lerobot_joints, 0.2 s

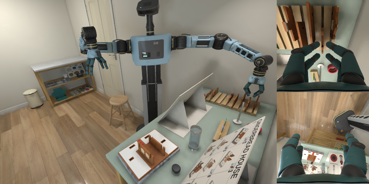R joints 111 81 -87 115 103 -110 -114, 382 -359 363, 0 0 -100, -86 50 0, 112, tips 19 -66 131, 19 66 131, -19 66 131, -19 -66 131. L joints 100 82 -123 60 -77 71 22, 384 653 128, 0 0 -100, 68 73 0, 14, tips 19 15 131, 19 -15 131, -19 -15 131, -19 16 131. Torso joints 810. Base. Camera 1203 -43 606, -89 -7 -45, -4 100 -8
{"right_j1.pos": 110.9, "right_j2.pos": 81.4, "right_j3.pos": -87.1, "right_j4.pos": 114.7, "right_j5.pos": 103.2, "right_j6.pos": -110.0, "right_j7.pos": -114.1, "right_grip.pos": 100, "right_thumb_x.pos": 18.6, "right_thumb_y.pos": -65.9, "right_thumb_z.pos": 131.1, "right_index_x.pos": 18.6, "right_index_y.pos": 65.8, "right_index_z.pos": 131.2, "right_middle_x.pos": -18.6, "right_middle_y.pos": 65.7, "right_middle_z.pos": 131.2, "right_ring_x.pos": -18.6, "right_ring_y.pos": -65.7, "right_ring_z.pos": 131.2, "left_j1.pos": 100.1, "left_j2.pos": 82.2, "left_j3.pos": -123.3, "left_j4.pos": 59.8, "left_j5.pos": -76.7, "left_j6.pos": 70.7, "left_j7.pos": 21.9, "left_grip.pos": 13, "left_thumb_x.pos": 18.6, "left_thumb_y.pos": 15.2, "left_thumb_z.pos": 130.9, "left_index_x.pos": 18.6, "left_index_y.pos": -15.2, "left_index_z.pos": 130.8, "left_middle_x.pos": -18.6, "left_middle_y.pos": -15.2, "left_middle_z.pos": 131.1, "left_ring_x.pos": -18.6, "left_ring_y.pos": 15.7, "left_ring_z.pos": 130.8, "t1.pos": 810.1, "forward.pos": 0.0, "left.pos": 0.0, "turn_left.pos": 0.0}

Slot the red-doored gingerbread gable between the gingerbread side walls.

{"right_j1.pos": 110.9, "right_j2.pos": 81.4, "right_j3.pos": -87.1, "right_j4.pos": 114.7, "right_j5.pos": 103.2, "right_j6.pos": -110.0, "right_j7.pos": -114.1, "right_grip.pos": 100, "right_thumb_x.pos": 18.6, "right_thumb_y.pos": -65.8, "right_thumb_z.pos": 131.2, "right_index_x.pos": 18.6, "right_index_y.pos": 65.7, "right_index_z.pos": 131.2, "right_middle_x.pos": -18.6, "right_middle_y.pos": 65.7, "right_middle_z.pos": 131.2, "right_ring_x.pos": -18.6, "right_ring_y.pos": -65.7, "right_ring_z.pos": 131.2, "left_j1.pos": 100.3, "left_j2.pos": 82.5, "left_j3.pos": -123.3, "left_j4.pos": 60.2, "left_j5.pos": -77.0, "left_j6.pos": 70.8, "left_j7.pos": 22.1, "left_grip.pos": 12, "left_thumb_x.pos": 18.6, "left_thumb_y.pos": 15.2, "left_thumb_z.pos": 130.9, "left_index_x.pos": 18.6, "left_index_y.pos": -14.9, "left_index_z.pos": 130.7, "left_middle_x.pos": -18.6, "left_middle_y.pos": -14.9, "left_middle_z.pos": 131.0, "left_ring_x.pos": -18.6, "left_ring_y.pos": 15.4, "left_ring_z.pos": 130.7, "t1.pos": 810.1, "forward.pos": 0.1, "left.pos": -0.1, "turn_left.pos": 0.0}
